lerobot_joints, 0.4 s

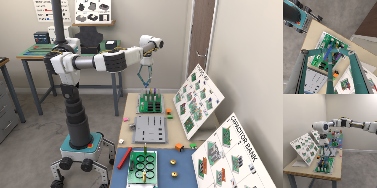R joints 105 20 -96 85 -80 89 -118, 541 26 117, -1 0 -100, 100 3 -1, 4, tips 0 -12 199, 6 4 198, -3 4 199. Torso joints 287. Base. Camera 651 -1263 799, -10 86 -51, 99 10 -2
{"j1.pos": 105.2, "j2.pos": 20.2, "j3.pos": -96.1, "j4.pos": 84.7, "j5.pos": -80.2, "j6.pos": 88.8, "j7.pos": -118.1, "grip.pos": 2, "thumb_x.pos": 0.0, "thumb_y.pos": -12.5, "thumb_z.pos": 199.3, "index_x.pos": 6.1, "index_y.pos": 3.8, "index_z.pos": 197.9, "middle_x.pos": -3.2, "middle_y.pos": 3.8, "middle_z.pos": 198.9, "t1.pos": 286.8, "forward.pos": 0.0, "left.pos": 0.0, "turn_left.pos": 0.0}

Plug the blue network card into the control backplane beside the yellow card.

{"j1.pos": 104.5, "j2.pos": 20.0, "j3.pos": -96.6, "j4.pos": 84.6, "j5.pos": -80.8, "j6.pos": 88.2, "j7.pos": -117.6, "grip.pos": 5, "thumb_x.pos": 0.0, "thumb_y.pos": 5.5, "thumb_z.pos": 192.8, "index_x.pos": -5.0, "index_y.pos": -7.1, "index_z.pos": 192.7, "middle_x.pos": 10.9, "middle_y.pos": -14.1, "middle_z.pos": 189.9, "t1.pos": 286.8, "forward.pos": 0.0, "left.pos": 0.0, "turn_left.pos": 0.0}
